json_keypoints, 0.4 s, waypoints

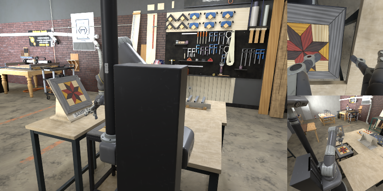R 442 556 71, 0 5 -100, -1 100 5, 92, tips 0 -57 176, 30 124 157, 0 59 178, -30 125 157. Base. Camera -599 -188 543, 90 38 -24, 39 -92 1
{"arm": {"points": [442.1, 550.2, 191.2, 443.1, 499.6, 68.7, 441.6, 611.8, 74.0], "thumb": [0.0, -57.0, 175.5], "index": [30.3, 124.3, 157.0], "middle": [0.0, 58.6, 178.1], "ring": [-30.3, 124.8, 156.9]}, "base": [0.0, 0.0, 0.000]}

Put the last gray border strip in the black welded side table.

{"arm": {"points": [419.9, 522.5, 276.9, 419.8, 458.6, 153.7, 419.5, 597.8, 160.4], "thumb": [0.0, -72.3, 176.3], "middle": [0.0, 70.6, 178.0], "ring": [-30.3, 124.8, 157.1]}, "base": [0.3, 0.0, -0.001]}
